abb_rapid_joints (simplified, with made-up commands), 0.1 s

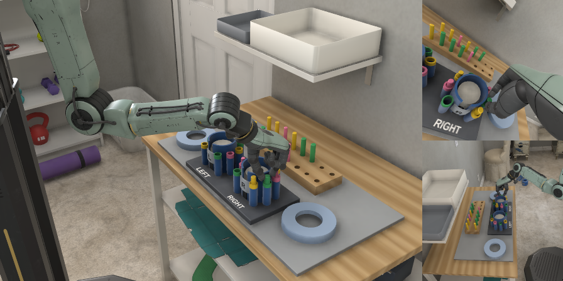R joints 23 2 99 24 -69 -40, 565 -103 137, 4 0 -100, 97 25 4, 5, tips 19 39 148, 21 73 150, 8 53 76, -13 52 67. Torso joints 775. Base. Camera 259 -1115 857, 13 85 -51, 98 -17 -4
MoveAbsJ [22.9,1.7,99.1,23.8,-69.2,-39.8], v10, fine, tool0;
g_MoveTo 5.2;
Set_thumb [19.4,38.7,148.3];
Set_index [21.4,72.8,150.3];
Set_middle [8.3,53.2,76.1];
Set_ring [-13.4,51.8,67.1];
Set_torso [775.2];
Set_base [0.0,0.0,0.0];

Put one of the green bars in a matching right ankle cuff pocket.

MoveAbsJ [20.5,3.8,100.7,22.5,-72.2,-36.2], v200, fine, tool0;
g_MoveTo 11.4;
Set_thumb [19.4,33.7,148.3];
Set_index [20.4,78.8,150.3];
Set_middle [8.2,53.1,78.1];
Set_ring [-13.4,50.8,71.1];
